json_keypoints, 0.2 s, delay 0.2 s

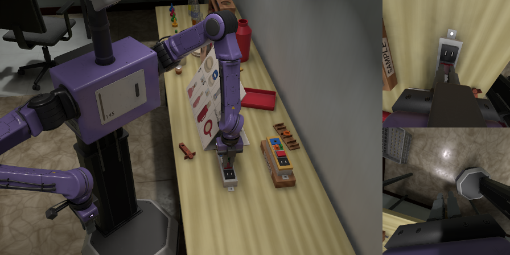R 357 -321 143, 1 -1 -100, -100 0 -1, 13. L 416 252 66, 1 0 -100, -58 -81 -1, 13. Base. Camera 1088 -559 1185, -55 50 -67, 68 74 0
{"right": {"points": [355.9, -319.7, 263.0, 372.9, -320.7, 143.1, 340.3, -320.6, 142.9]}, "left": {"points": [415.7, 251.8, 185.9, 406.8, 238.9, 65.8, 425.8, 265.5, 66.0]}, "base": [0.0, 0.0, 0.000]}

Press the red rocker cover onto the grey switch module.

{"right": {"points": [358.3, -319.0, 262.3, 374.9, -320.1, 142.3, 342.3, -320.0, 142.3]}, "left": {"points": [416.1, 252.1, 167.9, 406.8, 238.7, 47.8, 425.8, 265.4, 47.9]}, "base": [-0.1, 0.0, 0.000]}
